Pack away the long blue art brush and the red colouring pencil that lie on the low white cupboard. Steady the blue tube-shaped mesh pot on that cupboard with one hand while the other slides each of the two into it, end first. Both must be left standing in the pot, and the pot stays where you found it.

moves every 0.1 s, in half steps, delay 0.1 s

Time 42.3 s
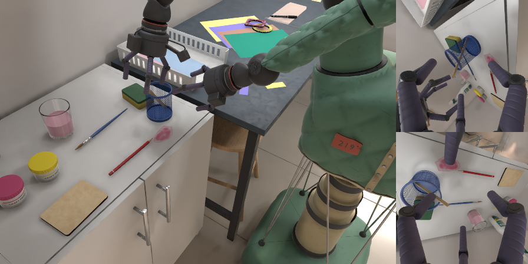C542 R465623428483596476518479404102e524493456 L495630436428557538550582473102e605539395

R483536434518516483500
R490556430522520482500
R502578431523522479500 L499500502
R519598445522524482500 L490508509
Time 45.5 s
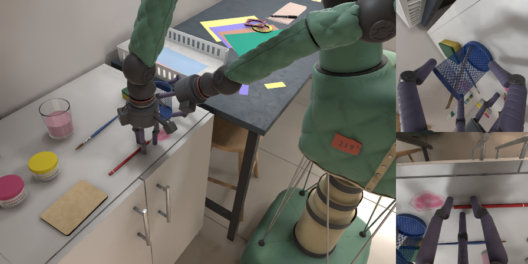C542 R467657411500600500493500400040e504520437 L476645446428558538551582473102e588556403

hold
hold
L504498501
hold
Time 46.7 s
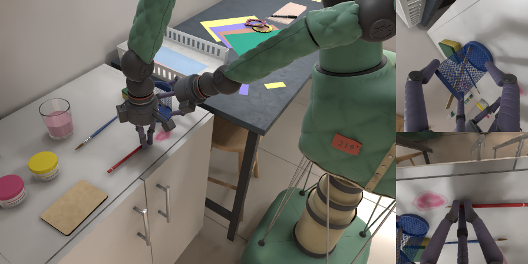C542 R467654411503600496485497401012e504518438 L477644446428558538551582473093e588556403

R514468498482538480500
R516460498482540480500
R520452499484540477500
R522444498486540477500
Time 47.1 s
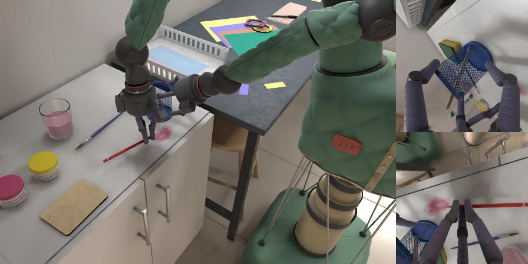C542 R469648411513598485463491408012e506515442 L477644446428558538551582473093e588556403

R527436499487538474500
R529432501489538474500
R532424502488538472500
R532420502490538472500
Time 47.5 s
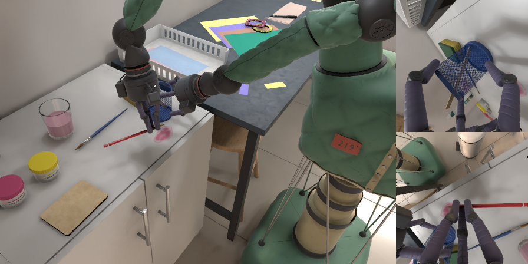C542 R474638411522594474441492420012e509509446 L477644446428558538551582473093e588556403

R533414506490536470500
R533410506492536469500
R536410509491536467500
R534412512493534467500
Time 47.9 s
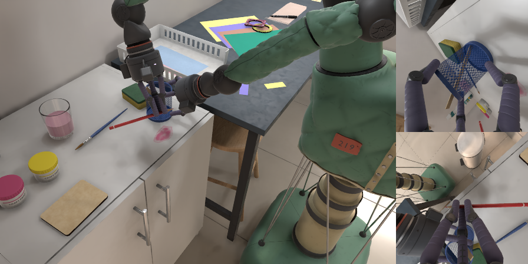C542 R480621412533586462422501437012e514502451 L477644446428558538551582473093e588556403

R531414515495534466500
R527418518495532464500
R526426520497532464500
R523432523497532464500
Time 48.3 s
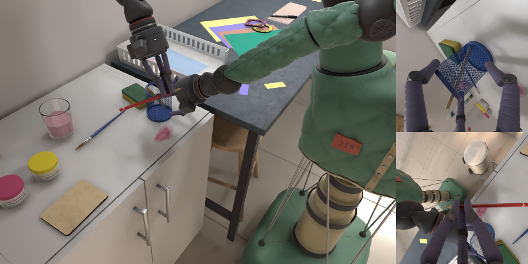C542 R484608415541578452413517453012e519497455 L477644446428558538551582473093e588556403

R519440526499530463500
R516446529498528461500
R513454532500528461500
R509462535499526459500
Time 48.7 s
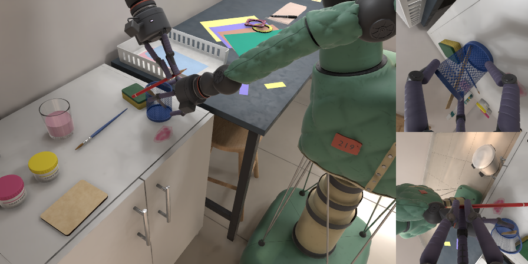C542 R486600419548568445412534467012e520497458 L477644446428558538551582473093e588556403

R506470538501526458500
R504478538501524458500
R501484541501524458500
R497490542503522458500
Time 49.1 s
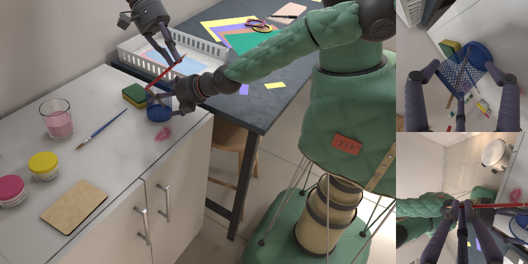C542 R487596426554556437419555480012e517501462 L477644446428558538551582473093e588556403

R493496545503520458500
R491504546503518458500
R491516544502516462500
R491524537502512470500
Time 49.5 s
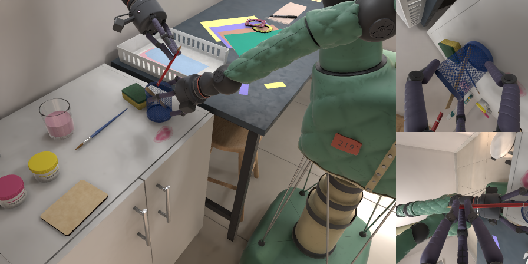C542 R485597433559543432434574490012e512510467 L477644446428558538551581473093e588556403

R494520524503506481500
R499510513502502491500
hold
hold
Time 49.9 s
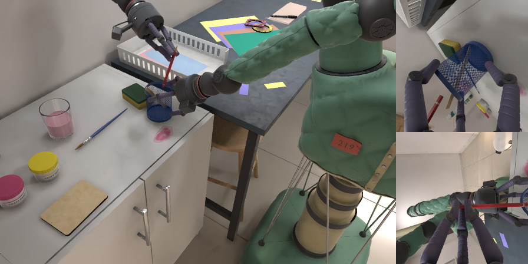C542 R484600437561539431440580492012e510515469 L477644446428558538551582473093e588556403

hold
R495518505
R489540511
R483564521
R482576525
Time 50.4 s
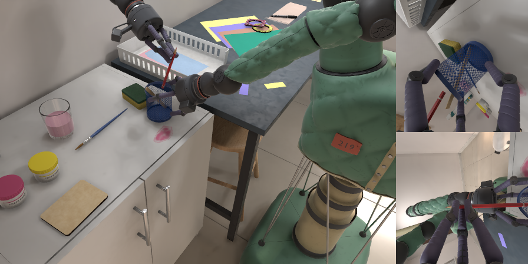C542 R482604438561539431440580492012e507521469 L477644446428558538551582473093e588556403

R482578525
R483574523
R485564521
R488554518
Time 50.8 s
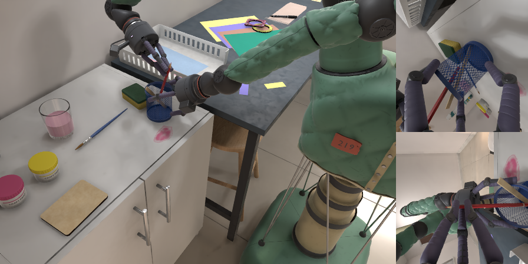C542 R479618442561538431440580492012e503534471 L477644446428558538551581473093e588556403

R490542515
R493532512
R496518507
hold
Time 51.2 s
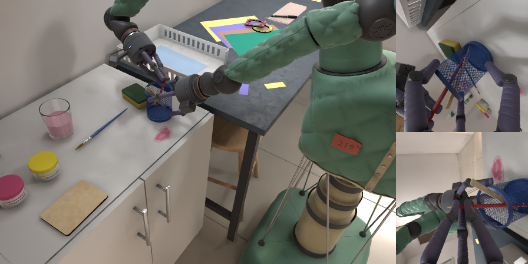C542 R476626445561539431440580492012e501541472 L477644446428558538551581473093e588556403

hold
hold
R504496501500500500528
hold
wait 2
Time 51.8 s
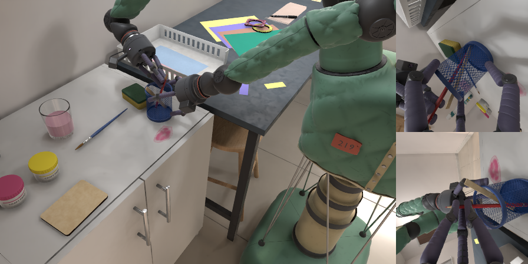C542 R476626445561539431440580492012e501541472 L477644446428558538551581473093e588556403

hold
hold
hold
hold
